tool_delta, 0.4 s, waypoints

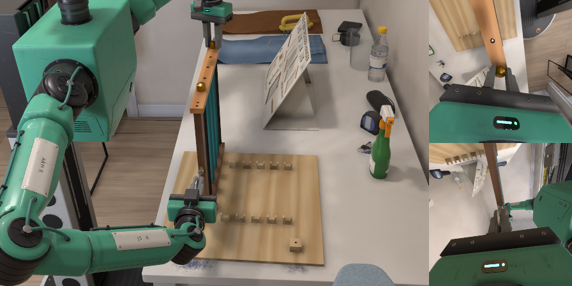R -81 818 1022, 12 0 99, -99 0 12, 3. L -35 625 1414, 0 100 0, -86 0 51, 22. Base. Camera 1757, -3 57 82, 100 5 0

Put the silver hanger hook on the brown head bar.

R500500511500500500497 L500499503500500500478 B500500500
